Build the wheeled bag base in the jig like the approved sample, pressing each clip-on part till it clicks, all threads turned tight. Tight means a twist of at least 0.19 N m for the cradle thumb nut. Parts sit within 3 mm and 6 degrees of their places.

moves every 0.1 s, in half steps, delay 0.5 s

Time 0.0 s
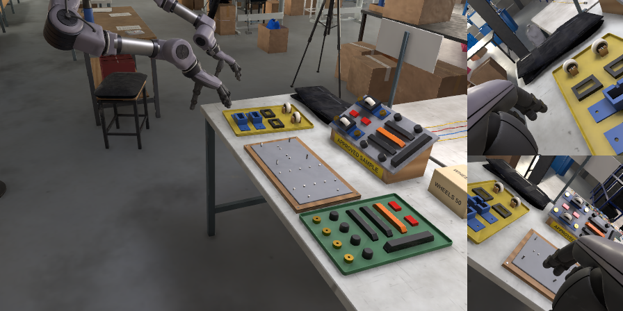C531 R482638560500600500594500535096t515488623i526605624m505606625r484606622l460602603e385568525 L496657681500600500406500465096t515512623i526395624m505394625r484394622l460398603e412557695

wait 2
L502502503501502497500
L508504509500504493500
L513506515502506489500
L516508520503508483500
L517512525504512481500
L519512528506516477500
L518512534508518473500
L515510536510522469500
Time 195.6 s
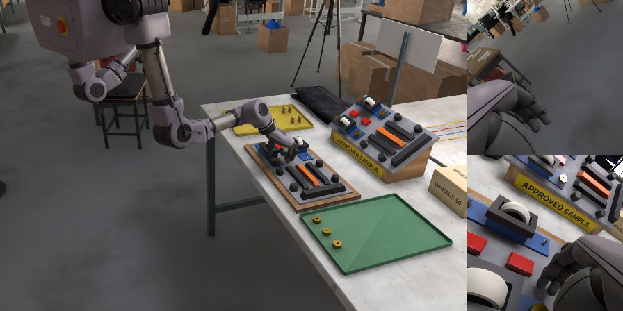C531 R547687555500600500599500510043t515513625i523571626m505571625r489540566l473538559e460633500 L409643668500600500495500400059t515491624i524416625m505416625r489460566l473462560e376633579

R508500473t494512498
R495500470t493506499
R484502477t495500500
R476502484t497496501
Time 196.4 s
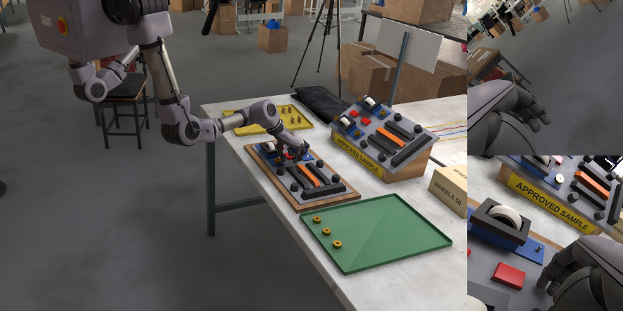C531 R554687553500600500600500510024t515532623i523571626m505571625r489540566l473538559e465632500 L410643667500600500495500400059t515491624i524416625m505416625r489460566l473462560e376633579

R492502525t505488502
R507498528t507493501
R518498522t505498500
R524498516t504503500
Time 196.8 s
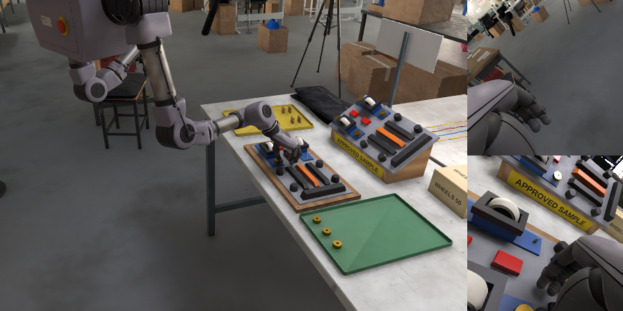C531 R549686551500600500600499510023t511533622i523571626m505571625r489540566l473538559e461632497 L410644667500600499495499400059t515491624i524416625m505416625r489460566l473462560e376633579

R527498510t503507500
R528498501t502510499
R525498492t499513499
R518498482t497515498
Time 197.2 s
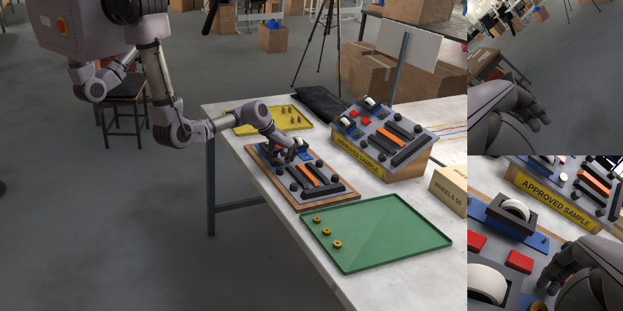C531 R547687555500600500599500510042t513515625i523571626m505571625r489540566l473538559e460633500 L409643667500600500495500400059t515491624i524416625m505416625r489460566l473462560e376633579

R508500475t495512499
R497500470t494510499
R485500471t492503499
R474504478t493498500
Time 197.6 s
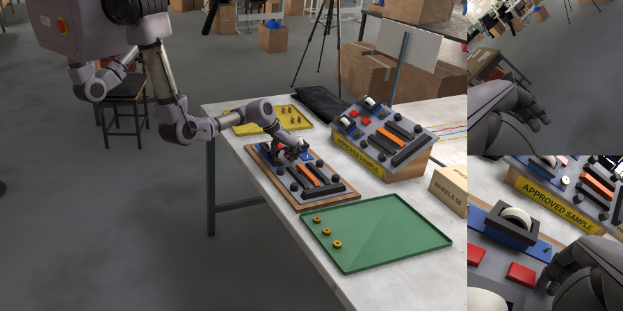C531 R551687557500600501600500510045t519511625i523571626m505571625r489540566l473538559e464632503 L409643668500600500495500400059t515491624i524416625m505416625r489460566l473462560e376633579

R469506489t494493501
R472504499t496489502
R472504507t498485503
R477506516t501482503
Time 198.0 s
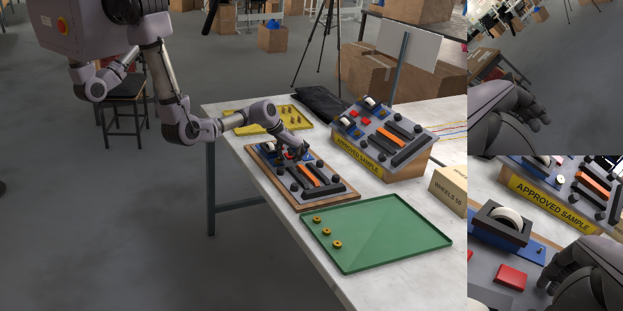C531 R554687554500600501600499509026t519530623i523571626m505571625r489540566l473538559e465632500 L410643668500600500495500400059t515491624i524416625m505416625r489460566l473462560e376633579

R486506519t504483503
Rt507489502
Rt506495501
Rt503502500
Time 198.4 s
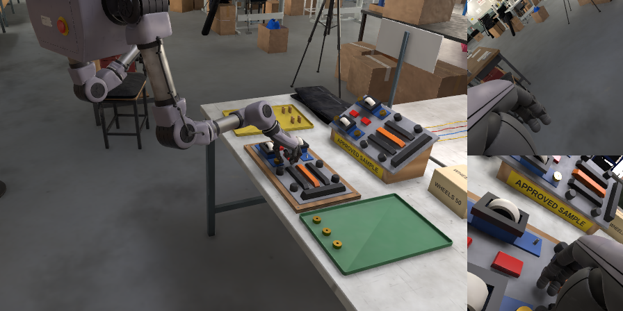C531 R550686551501600500600499510021t511535621i523571626m505571625r489540566l473538559e461632497 L410643667500600499495499400059t515491624i524416625m505416625r489460566l473462560e376633579

Rt501506500
Rt500507499
R500500502t499506499
R505500510t499506499
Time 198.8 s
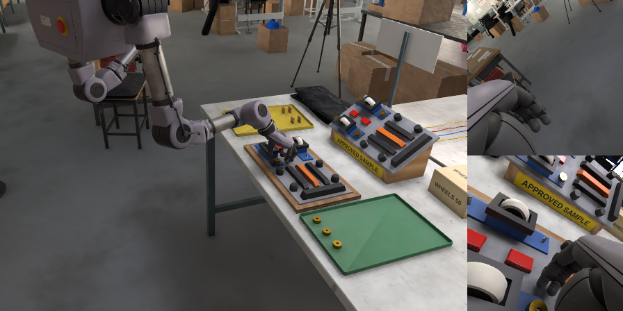C531 R546687554500600500599500510040t513516625i523571626m505571625r489540566l473538559e459633499 L409643668500600500495500400059t515491624i524416625m505416625r489460566l473462560e376633579

R514498517t500506499
R522498518t501507499
R527498514t502509499
R531498505t502512499
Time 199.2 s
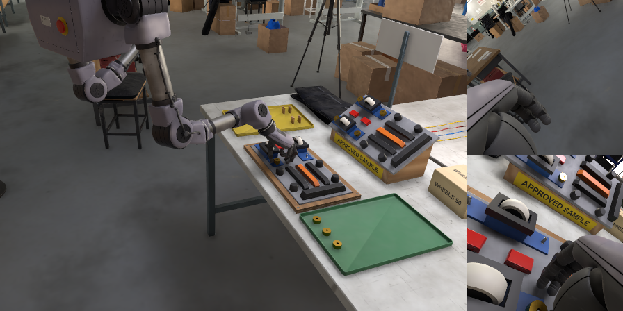C531 R546687554500600500600500510039t515517625i523571626m505571625r489540566l473538559e459633499 L409643667500600500495500400059t515491624i524416625m505416625r489460566l473462560e376633579

R532496495t500515499
R525498486t498515498
R514500477t496511499
R498502474t496504499
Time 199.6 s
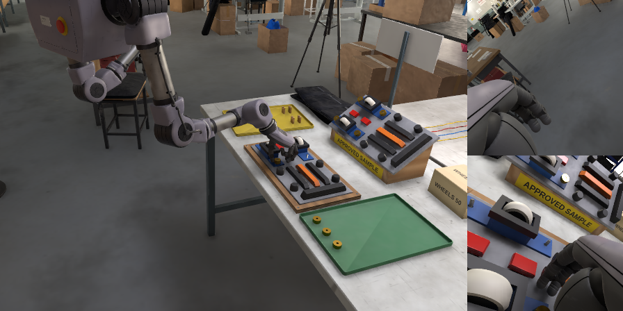C531 R548687556500600500600500510041t514515625i523571626m505571625r489540566l473538559e461633502 L409643667500600500495500400059t515491624i524416625m505416625r489460566l473462560e376633579

R488500479t498498501
R480502484t498494501
R475502486t499491502
R469504493t499488502
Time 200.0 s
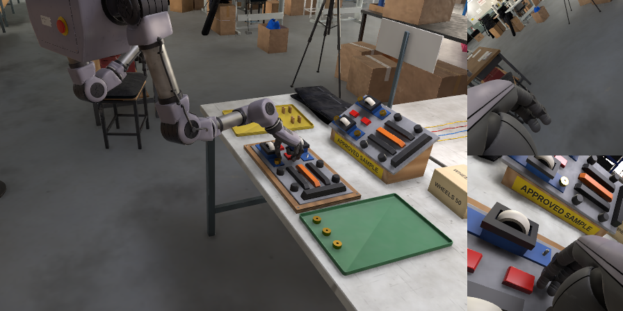C531 R553687557500600501600500510030t518526624i523571626m505571625r489540566l473538559e465632503 L409643668500600500495500400059t515491624i524416625m505416625r489460566l473462560e376633579

R470504503t500484502
R475506516t501481503
R480506522t503480503
R474504520502496502500t505478503
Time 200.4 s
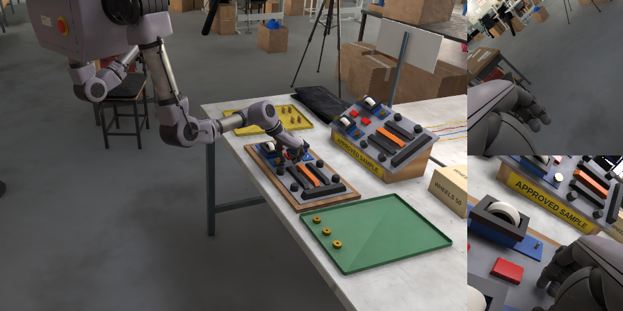C531 R552687552500600501600500510023t515533623i523571626m505571625r489540566l473538559e464632498 L410643667500600500495500400059t515491624i524416625m505416625r489460566l473462560e376633579

R465504515502488502500t508476503
R469506513502478502500t510479502
R490502503500468500500t503500500
R502496498500454500500t499509500
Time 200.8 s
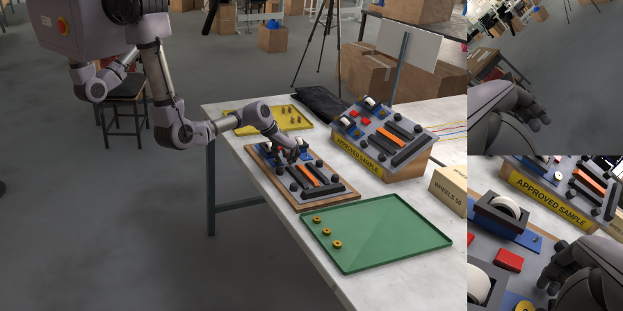C531 R549686551501600500599499510023t511534622i523571626m505571625r489540566l473538559e460632497 L410644667500600499495499400059t515491624i524416625m505416625r489460566l473462560e376633579

R500500498500442500500t498512500
R500500500502438500500
R500498500502444500500
R500498500500464500500t500502499
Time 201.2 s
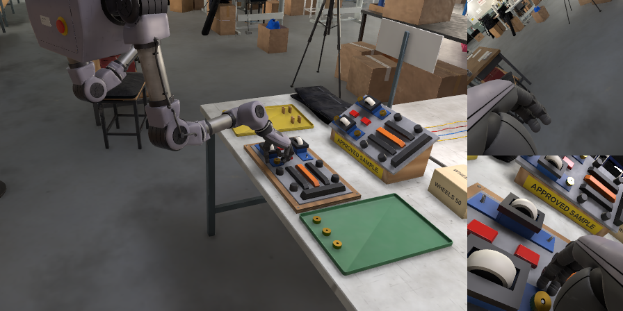C531 R543687554500600500598500520045t516511625i523571626m505571625r489540566l473538559e457633496 L409643668500600500495500400059t515491624i524416625m505416625r489460566l473462560e376633579

hold
R500500502
R502500500502500500500
hold
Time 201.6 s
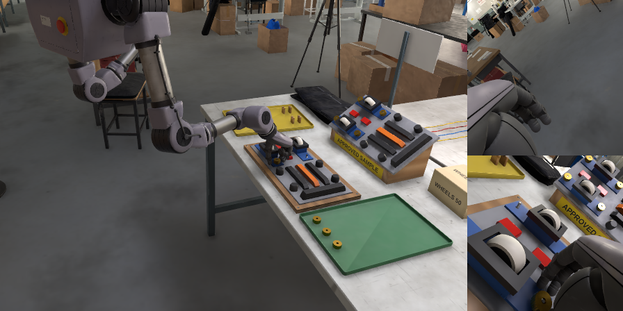C531 R543687554500600500583500556036t515520625i523571626m505571625r489540566l473538559e461630488 L409643667500600500495500400059t515491624i524416625m505416625r489460566l473462560e376633579

R500500500
Rt500501500i500497500m500499500
R500498500t500504500i499494500m500496500
R500498498
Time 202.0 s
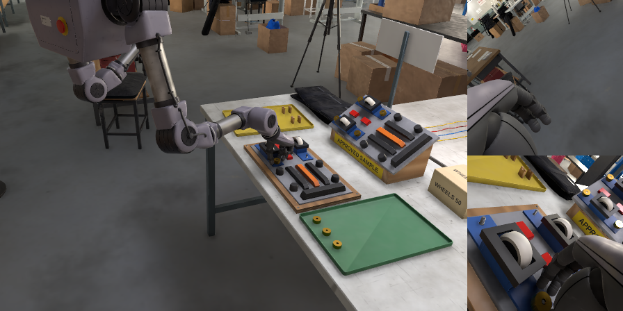C531 R543687554500600500573500568034t515522624i523571626m505571625r489540566l473538559e464629485 L409643668500600500495500400059t515491624i524416625m505416625r489460566l473462560e376633579

Rt500504500i499494499m500496500
R500502500t500503500i499494499m500496500
Rt500503500i500499499m500496500
Rt500503500i500501500m500496500
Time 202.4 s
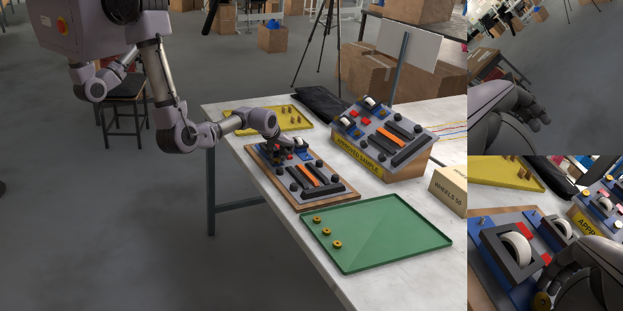C531 R543687554500600501573499568034t515522624i523571626m505571625r489540566l473538559e464629484 L409643667500600500495500400059t515491624i524416625m505416625r489460566l473462560e376633579

Rt500504500i500501500m500496500
Rt500504500i500501500m500500501
Rt500504499i500498500m500497499
R498500500498504500500t501517494i499491497m500491495r500500498l500500498
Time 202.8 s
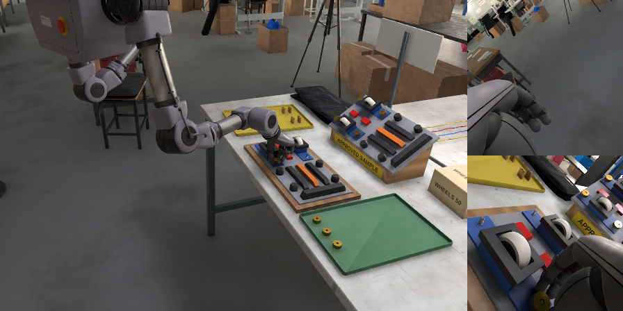C531 R543687554500600501573499568024t515527624i522565625m505566625r489540566l473538559e464629484 L409643667500600500495500400059t515491624i524416625m505416625r489460566l473462560e376633579

R500500500498522500500t503529488i499484495m500484492r500500497
R500500500500542500500t503527489i499486495m500485493l500500497
R500500500500552500500i499486496r500500497
R500500500500554500500t506530487i499485495m500483493r500500497l500500498
R500500500500554500500t508534484i499483494m500481491l500500498
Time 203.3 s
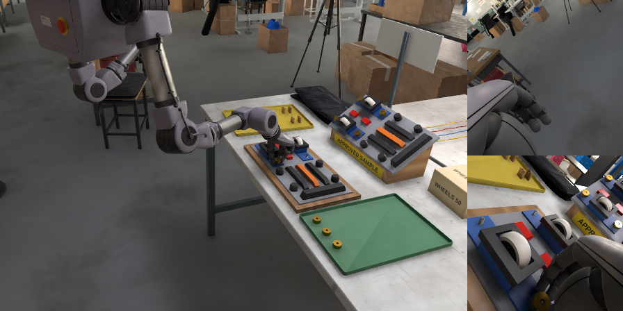C531 R543687553500600501573499568020t515530624i522565625m505564626r489540566l473538559e464629484 L409643667500600500495500400059t515491624i524416625m505416625r489460566l473462560e376633579

R500500500500556500500t510537481i499482493m500479490r500500497l500500498
R500500500498554500500m500478489l500501498
R498500500498554500500r500501497l500501498
R498500498500556500500t512537481l500501498
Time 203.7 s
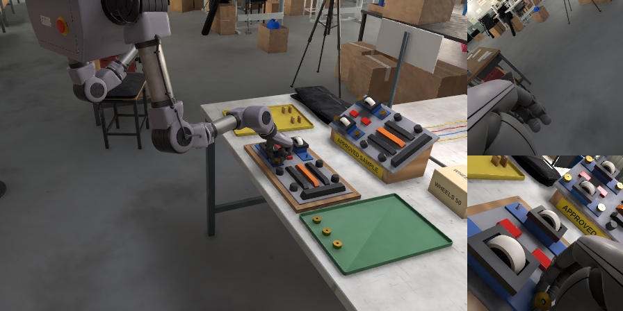C531 R543687554500600500588500547016t512532623i522563625m505563625r489540563l473538556e460631489 L409643668500600500495500400059t515491624i524416625m505416625r489460566l473462560e376633579

R498500498500552500500
R498500498498534502500t514537481r500501498l500501498
R498500498498516502500
hold
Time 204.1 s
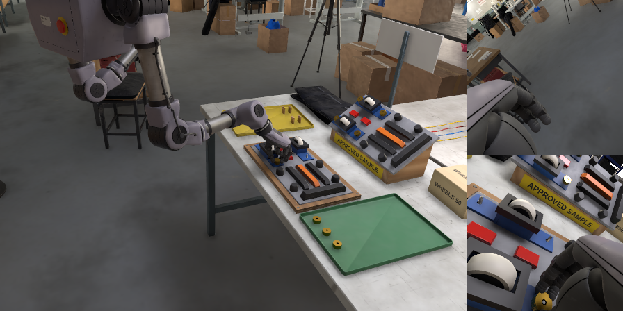C531 R543687554500600500600500509015t510533623i522562625m505564625r489540560l473538554e456633499 L409643668500600500495500400059t515491624i524416625m505416625r489460566l473462560e376633579

R498500500500504500500t515537481r500501499
R498500502500504500500i498479492m500481490
R498500502500504502500
hold
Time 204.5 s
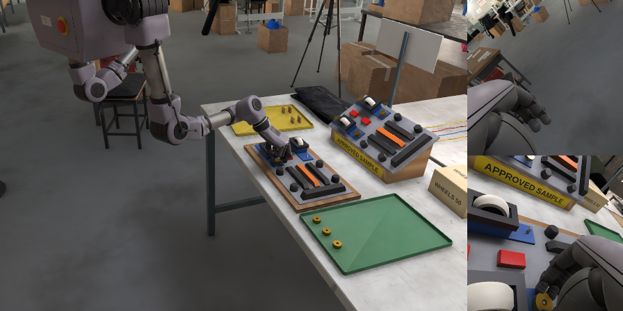C531 R543687554501600500597500475015t509533623i522562625m505564626r488541557l472539552e456633507 L410643668500600500495500400059t515491624i524416625m505416625r489460566l473462560e376633579

hold
R498498502t511529487i499484494m500486493
R500498502502502500500t504510497i499494498m500495498
R500498502t500499500i500501500m500501500
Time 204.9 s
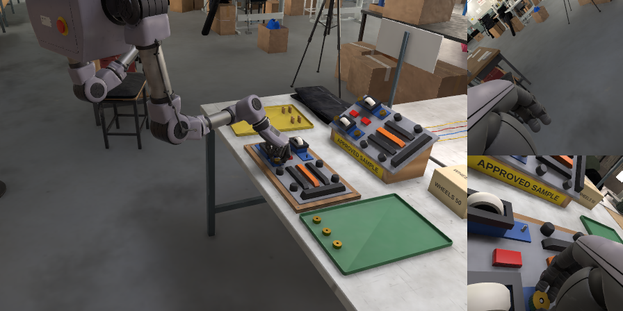C531 R543687553501600500596499472015t512533623i522564625m505561625r488542556l472540551e456633508 L409643667500600500495500400059t515491624i524416625m505416625r489460566l473462560e376633579

R500494502
R498484502t500499500
R502472496500502500500t501500500i500501500m500500499
R509460471500510500500t500497500i500502500m500502500
R517454442498518500500t502496500m500503500r500499504l500499503
